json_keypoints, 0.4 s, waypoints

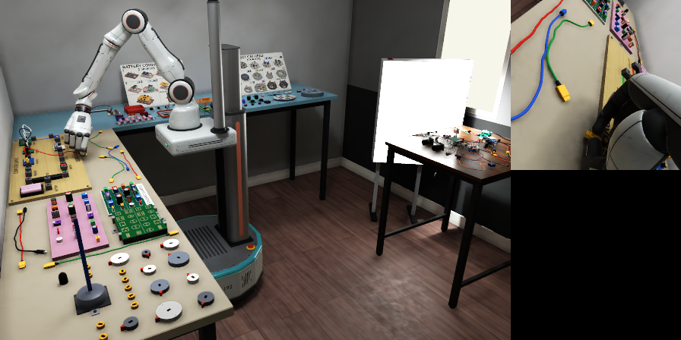R 539 -39 860, 23 -2 -97, 21 98 3, 0, tips 25 50 153, 26 79 157, 9 62 97, -14 57 87, -30 57 78. Base. Camera 618 1889 1516, -41 -83 -39, -89 45 -2
{"arm": {"points": [511.2, -37.0, 976.4, 537.0, -49.3, 859.4, 541.1, -29.7, 860.0], "thumb": [24.9, 50.3, 153.3], "index": [26.0, 79.4, 157.0], "middle": [9.4, 62.1, 97.4], "ring": [-13.8, 56.9, 87.1], "little": [-29.9, 57.0, 78.3]}, "base": [0.0, 0.0, 0.000]}

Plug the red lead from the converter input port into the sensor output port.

{"arm": {"points": [510.3, -37.0, 990.2, 536.2, -49.2, 873.3, 540.3, -29.7, 873.9], "thumb": [25.3, 54.0, 151.7], "index": [26.9, 72.1, 153.3], "middle": [9.5, 62.2, 91.0], "ring": [-14.7, 58.6, 80.9], "little": [-30.0, 58.8, 73.5]}, "base": [0.1, 0.1, 0.000]}
